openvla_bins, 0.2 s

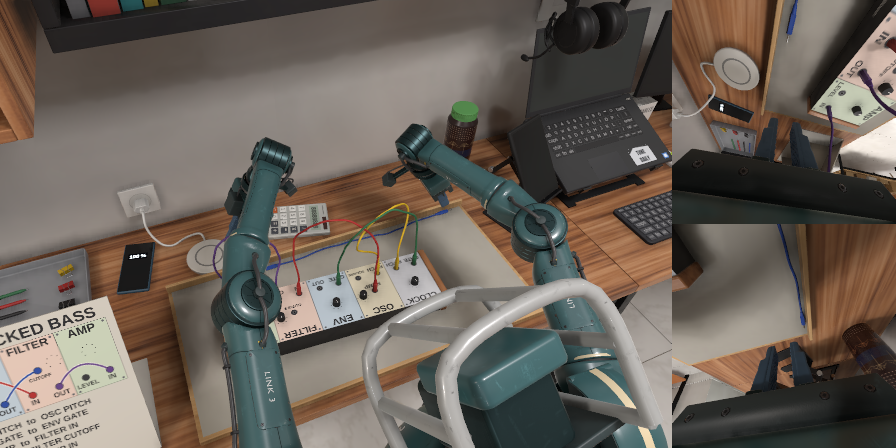R 245 -62 1169, 42 49 77, -35 -69 63, 18. L -208 34 1019, -44 75 50, 42 66 -62, 18. Base. Camera 919, 0 -70 -71

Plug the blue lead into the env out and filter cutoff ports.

127 140 142 127 131 119 43 145 135 136 121 128 135 43 128 128 128
